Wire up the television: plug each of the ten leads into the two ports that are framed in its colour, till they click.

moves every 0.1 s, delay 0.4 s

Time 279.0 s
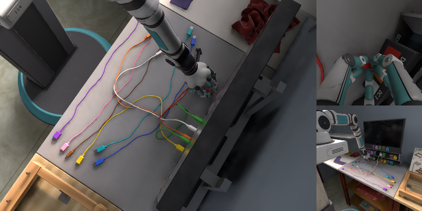C576 R551811345556579474533450420015t500484647i514496647m508512647r490513647l476495646e470671374

Rr505493496l509501497
hold
Rt500504498
hold
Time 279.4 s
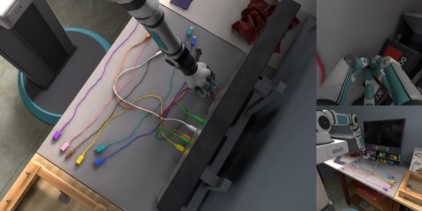C576 R551811345556579474533450420006t500488646i510496646m506508645r493509646l481495645e470671374

hold
Rt500503498m497496497r504497497
R499498500t500497499i502500498m502502499r500503499l499499500
Rt500489501i511497501m507510501r494511501l494497502
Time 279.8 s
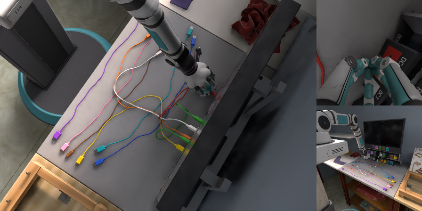C576 R551811345556579474533450420005t500489646i510497646m505508646r493507645l484495644e470671374

R499497500t500486501i515495501m510513501r492514502l491497502
R499497499t500489501l492497502
R499497499t500494500
hold
R499497500r499501500
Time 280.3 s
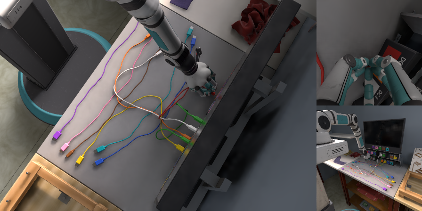C576 R551811345556579474533450420017t500482646i515495646m509513645r490513645l481494645e470671374

hold
R499497500
hold
hold
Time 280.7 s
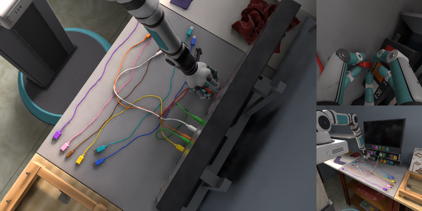C576 R551810345556579474533450420037t500474646i525492647m516521646r485521647l474492647e470670374

hold
R499499499500501499500
R499499499499503498500
R499499499499503497500
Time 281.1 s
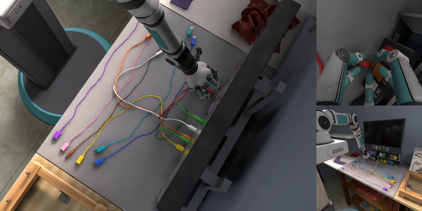C576 R551809345556579474533450420037t500473646i525492647m516522646r484521647l474492647e470670374

R499499499498503497500
R498499498498504498500
R499498499499504498500
R499498499499503497500
R499499499498503497500
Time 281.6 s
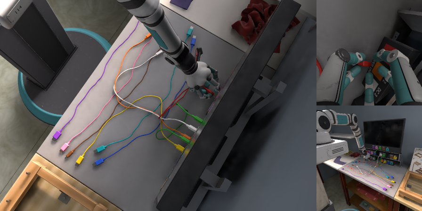C576 R552809344557577471529448419037t500473646i525492647m516522646r484521647l474492647e471670375

R498500499498504497500
R499499499498504497500
R499498499499504497500
R500498499499503497500
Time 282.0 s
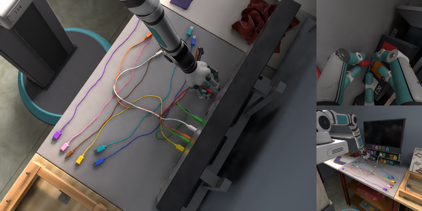C576 R552809344558574467523446419037t500473646i525492647m516522646r484521647l474492647e471671376

R499499499498503498500
R499499499498504498500
R499499499498504497500
R499499499498503497500
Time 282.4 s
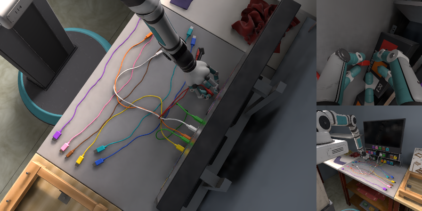C576 R552809343559571461515443419037t500473646i525492647m516522646r484521647l474492647e471673378

R499499499498503498500
R499499499498504498500
R499499499498504497500
R499499499498504497500
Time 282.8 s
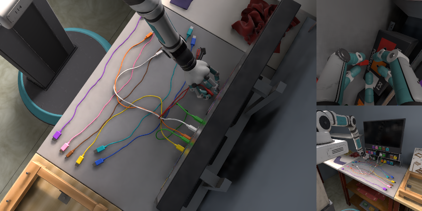C576 R552809343560567456509440420037t500473646i525492647m516522646r484521647l474492647e472675379

R499499499498504498500
R499499499499503498500t500501500i498501500m499499500r501498500l502501500
R499500499t500505500i495502500m497496500r503496500l505502500
R499502499r503496500
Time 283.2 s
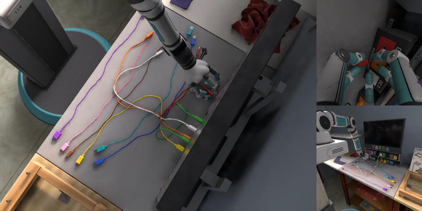C576 R552809342559564451503438422037t500473646i525492647m516522646r484521647l474492647e472677381

R499502500t500505500i495502500m497496500r503496500l505502500
R499502500t500499500i495502500m497496500r503496500l501500500
Rt500499500i495502500m497496500r503496500
Ri495502500m497496500r504495500
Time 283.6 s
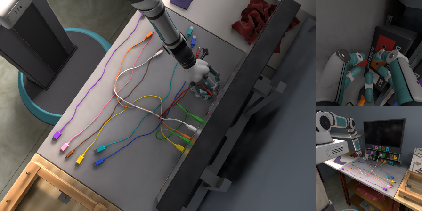C576 R552809342559562448499437423032t500476646i522493647m514520647r486519647l477493647e472678382

Ri494502499m497496500r504495499
Ri494502499m497496500r504495499
Ri495501500m497496500r503496500
Ri499500500m499499499r500499500l501498500
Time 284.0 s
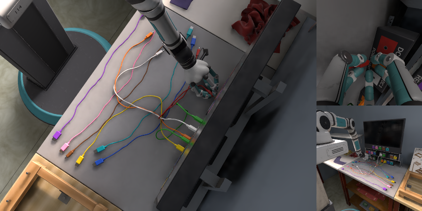C576 R552810342559562448499437423024t500478646i517495647m511515647r489515647l479495646e472679382

Rt500505498i494502496m496495496r503495496l507500497
Rt500509496i489504492m493490492r507491492l513502494
Rt500511495i487505491m491488491r509489491l516503492
Rt500505498i494503497m495493496r505495497l509500496
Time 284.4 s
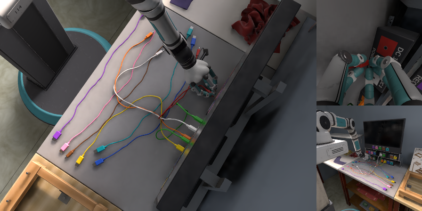C576 R552810342559562448499437423016t500478646i511496647m508511647r493509647l479495646e472679382

hold
Rt500504498
R498497500t500506497i494505496m494492495r506494495l511500495
R496490502t500511494i488507490m490487489r510489490l518502490
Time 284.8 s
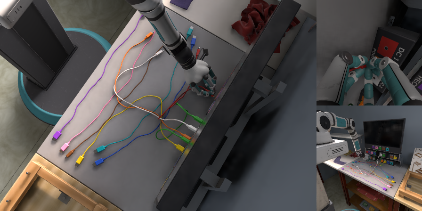C576 R552811342559562448499437423007t500482645i505496643m506507644r494505643l483498645e472679382

R494480504t500512493i487508489m489486488r511488489l519502489
R493469506499500500500t500512494
R491461507i487508490m490487489
R491453506t500512494i487508490m489486488r512488488l519501489
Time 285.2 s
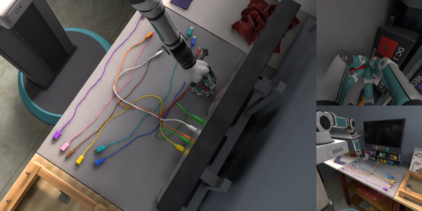C576 R552810342559562448499437423007t500482645i505495644m506507645r494504644l483498645e472677382

R490450506500500499500t500514492i484509488m487484486r513485486l522502487
R483457513t500516490i482509485m486482483r515483483l524503484
R474471521499501498500t500517490i481510484m485481482r515482482l526503483
R466490528498501497500
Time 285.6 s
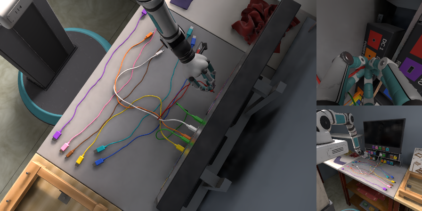C576 R549796345559562448499436423005t500483645i503495642m505506644r495504644l484499645e471661384

R465506532497500496500
R484519528495500493500
R506528520494501491500t500515492i484509487m487483485r514485485l523502486
R518538507496501494500t500513493i487508490m489486488r512487488l520501488
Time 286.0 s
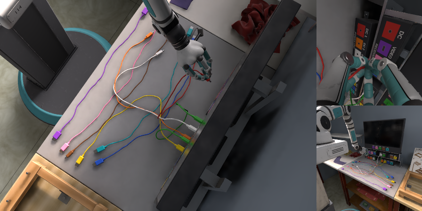C576 R540780352560560447497436424005t500483645i502496642m505506644r495504643l484499644e468646390

R520543495498500497500t500511494i489507491m490487489r511488489l518501489
R522536487t500513493i487508490m489486488r512487488l520501488
R523525485t500515491i484509487m487483485r514485486l523502486
R520515487t500517490i482510485m485481483r515483483l525503484
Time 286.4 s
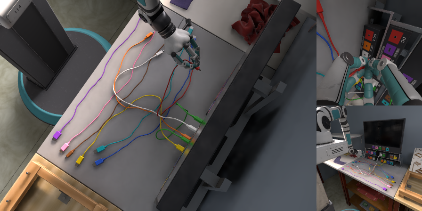C576 R537790362565550443490431428005t500483645i502496642m505506644r495504644l484500645e473662398

R515509490t500518489i481510483m485480481r516482481l526503482
R508503495500500499500
Rt500512493i487508490m489486488r512487488l520501488
Ri488508491m489487489r511488489l519501489
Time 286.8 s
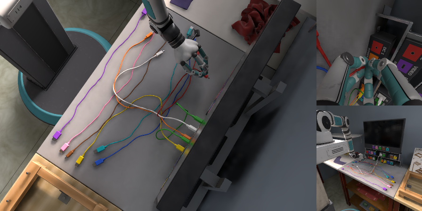C576 R547804357566548442489430429005t500483645i502495642m505506644r495504644l484500645e474678394

R499498499
hold
hold
R502498499499497499500
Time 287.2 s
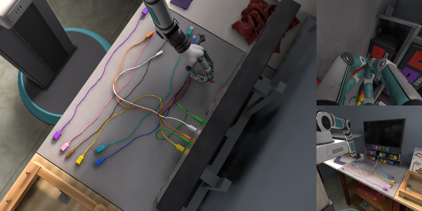C576 R550806355566548442488431429005t500483645i502495643m505506644r495504644l484500645e474680393

R505498497497495498500
R507498495495495497500
R508497494495495496500
R508497494497496497500
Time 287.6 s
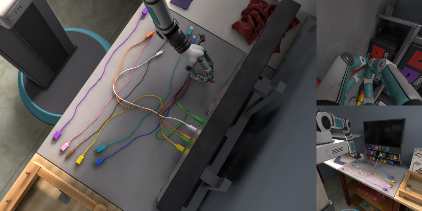C576 R551806355567547443489430429005t500483645i502496643m506506645r495504644l484500645e474680393

R508497494498497498500
R506498495
R504499496
R504498497
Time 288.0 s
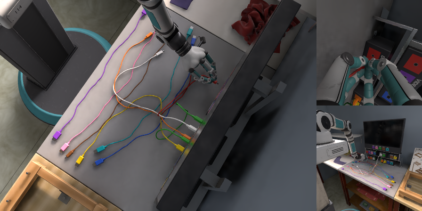C576 R554805353573541445491427433005t500483645i502496643m506506645r495504644l484500645e473684390

R503499497
Rt500514492i485508488m487484486r513485487l522502487
Rt500516490i483509485m486482483r515483484l524502484
Rt500518489i481510483m484480481r516481481l527503482
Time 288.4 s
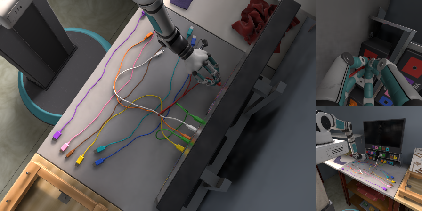C576 R558805352574540446491426434005t500483645i502496643m506506645r495504644l484500645e473685389

hold
hold
R502498498
R502497498
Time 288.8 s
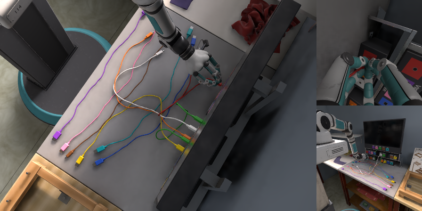C576 R558805351574540446491426434005t500483645i502496643m505506644r495504644l484500645e473686389

R502498499
R502499499
R502500499
R502500498
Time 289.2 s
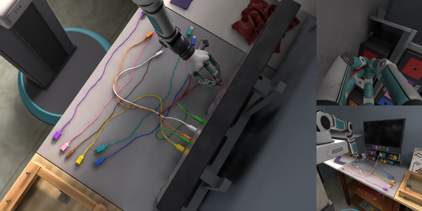C576 R558805351574540446491426434004t500484645i502496642m505506644r495504644l484500645e473685389

R502499497
R501497497
R502497498
R502498499
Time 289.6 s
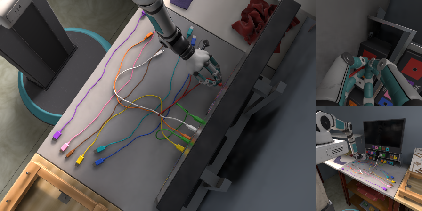C576 R558805351574540446491426434004t500484645i502496642m505506644r495504644l484500645e473686389

hold
R502499498
hold
hold
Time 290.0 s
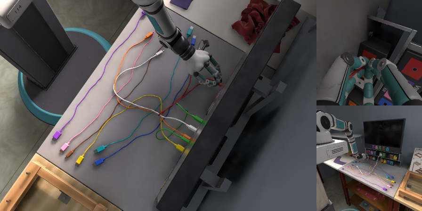C576 R558805351574540446491426433004t500484645i502496642m505506644r495504644l484500645e473685389

hold
R503498498
R503497499
R504498499
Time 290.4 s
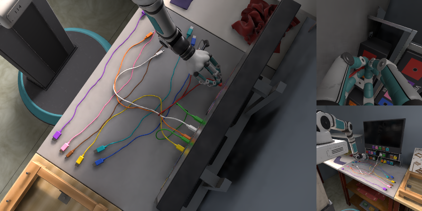C576 R558805351574540446491426433004t500484645i502496642m505506644r495504644l484500645e473686389

R504500500
R503501499
R502501497
R501498496
R502497496
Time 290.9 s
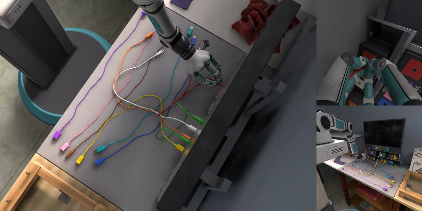C576 R559805351574540446491426433005t500483645i502496642m505506644r495504644l484500645e473686389

R502497498
R503497499
hold
R503499498
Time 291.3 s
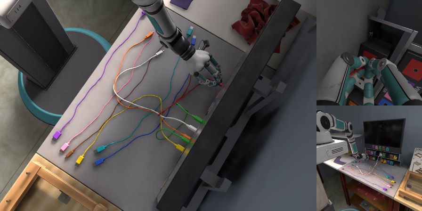C576 R559805351574540446492426433004t500483645i502496642m505505644r495504644l484500645e473686389

hold
hold
R504498496m485481481r516482481l526504482
R505497495t500512493i490507490m490488488r510489488l519502488
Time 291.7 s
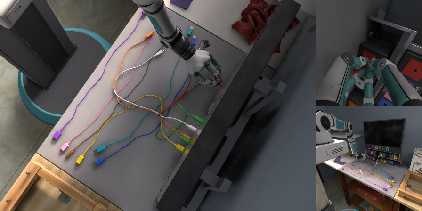C576 R559805351574540446492426433005t500483645i502496642m505505644r495504644l484500645e473686389

R506495495t500501499i507501500m500503498r500504498l504498497
Rt500493501i520497504m508513502r492515502l493494501
R503496497t500492502i521497505m508513503r490515504l491494502
Rt500492502l492493503
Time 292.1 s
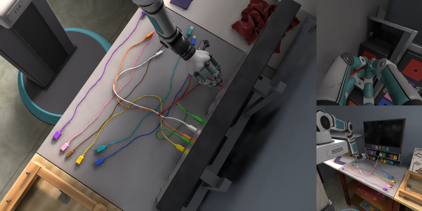C576 R559805351574540446492426433005t500483645i502496642m505506644r495504644l484500645e473686389

Rt500496501m504506502l494493502
Rt500499500m504506502
R497500501499499499500t500501500m505506502l498496501
R494502502498498497500m505507502
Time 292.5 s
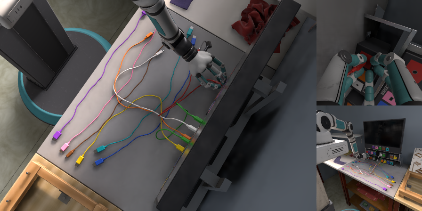C576 R560804350574540446491426433028t500476647i521493646m511515645r487518646l477495646e473685388

R490505504498496496500m504506502l501498500
R488505505497496496500t500502500i499500500m500500501r502498500l503500499
R489505505497496496500t500506500i495501500m496494500r504495500l507502499
R491504504498497496500t500509499i492503500m493491499r506493499l502501499
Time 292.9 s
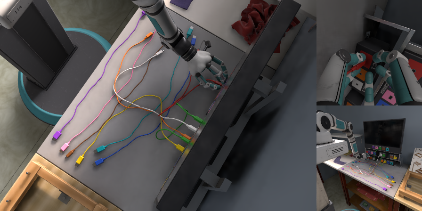C576 R560804350576537447491425435034t500475647i524492646m515520646r485520647l473491648e473686388

R494501502t500506499i490503500m493490499r504495499
Rt500505500i495502500m496495500r503495500
Rt500504500i495502499m497496499r502497500
Rt500503498i495502497m497496497r503496497l506501498
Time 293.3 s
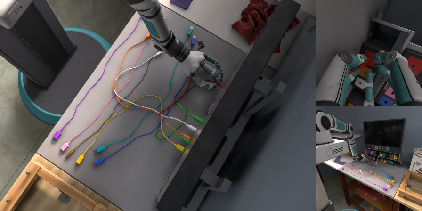C576 R556806352581531450490423437025t500481647i520493647m513518647r489516647l478493647e472690388

Rt500506497i491503495m494492495r506492495l511503496
Rt500507497i491503495m494492495r506492495l512503496
Rt500506497l510502496
R500498499t500502499i497501499m498497499r503499499l506500498
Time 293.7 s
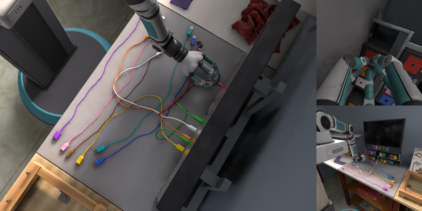C576 R555806353581531450490423437012t500485646i513496646m508511646r492511646l478494646e472690388

R502498498t500503499i497502498m498497498r503499499l506500497
R504498497
R506498495i496502498
R508497494
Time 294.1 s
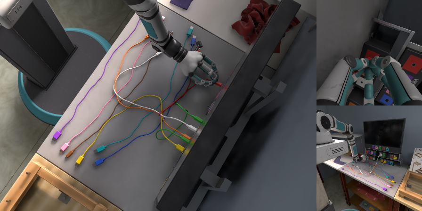C576 R555807353581531450490423437005t500488645i509497644m506509645r494506644l482496645e472691388

R508497493
R510497492
R512497492
R513496491
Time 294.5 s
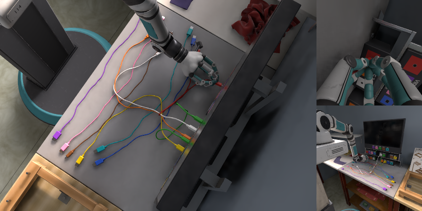C576 R555807352581532450491423437005t500488645i510497645m506509645r494506644l482496645e472691388

R515495490
R514496491t500505497i495502497m497495497r504497497l509500497
R508498493t500507496i494503496m496494496r504496496l511498496
R506497494i493503496m495493496r505495496l511498496
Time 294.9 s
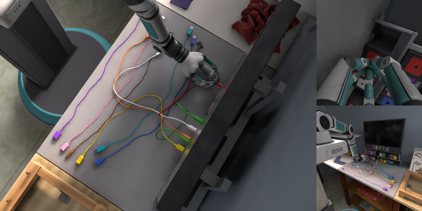C576 R557807352580532450491423436007t500487646i509497645m506509645r493507644l481497645e472692387

R508497493t500508496i492503495m495492495r506494496l512498495
R508498492t500509495i491504494m494492494r507493495l513499494
Rt500510495i491504494m494491493r507492494l514499494
R505498494t500511494i490505493m493490492r508492493l515499493
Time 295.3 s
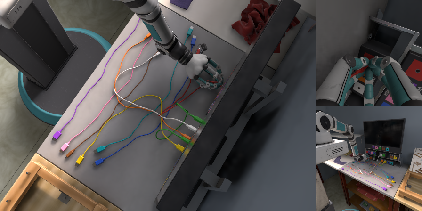C576 R560807350581531450491423437007t500486646i508496644m506509644r493507644l481499645e472693386

Rt500512494i489505493m493489492r508491493l516499493
Rt500513493i488505492m492489491r509490492l517499492
hold
Rt500511494i490505493m493490493r508491493l515501493
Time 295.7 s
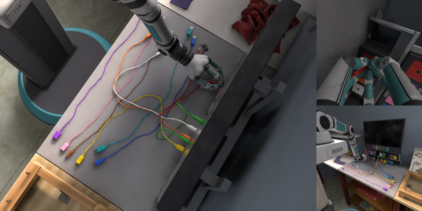C576 R561807349581531450491423437006t500486646i507496644m505508644r494506644l482500645e471693386

Rt500504497i499502497m499497497r503498497l508499496
R503497494500500500500t500494499i510498501m506507501r496508501l498496500
R501496495t500490501i516496503m509512502r492513503l494495502
R498496496t500490502l493494503
R496497498t500493502i510498503m507511504r494509503l494493502
Rt500498501i507499502m506510504r496506502l498496501
R500496499t500501500m506509504r497505502
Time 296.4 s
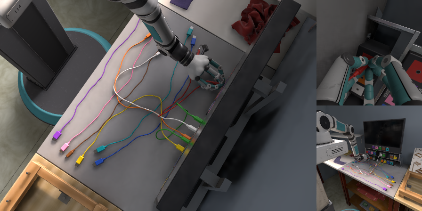C576 R561806348581532450491423436016t500480645i514495644m508511643r491512644l480498645e471692385

R499497500i504499501m506509504l501500500
R496498503i501500500m506509504r500502500
R492499506i499500500m506508504r501500500
R488500508r501498500
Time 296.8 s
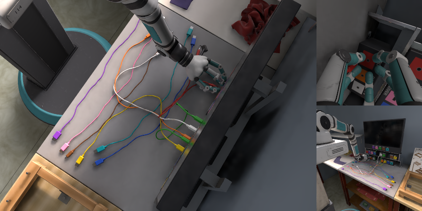C576 R560806348581532450491423436032t500474647i524492647m512517645r485520647l476492647e472691385

R486501510t500504500i497501500m498497500r502496500l503501500
R487501509t500507500i494502500m494491499r504494500l506502500
R490500506t500507500i491503500m492488498r505492499l509503500
R494499503t500506499i494502499m493491498r504494499l506502499
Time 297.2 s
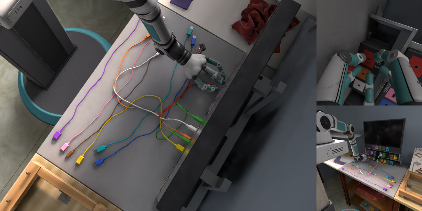C576 R557806350581531450491423437039t500475647i525492647m518525649r485521647l476492647e472690386

Rt500506499i494502499m495493498r504495499l506502499
Rt500502499i497501499m498498498r502498499l503501499
Rt500504497i492502496m496494496r504494496l507503496
Rt500501500i499500500m499499500r501499500l501501500
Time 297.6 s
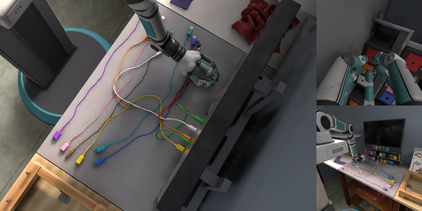C576 R553807353581531450491423437020t500483647i517494647m511515647r489514647l484495647e472689388

Ri499500499m500499500r501499499l501500499
Rt500504498i494502496m497495497r504494496l507502496
R500499499t500510495i486505492m492489492r509488492l514504492
R502499498t500510494i485505491m491488491r509488491l515505491
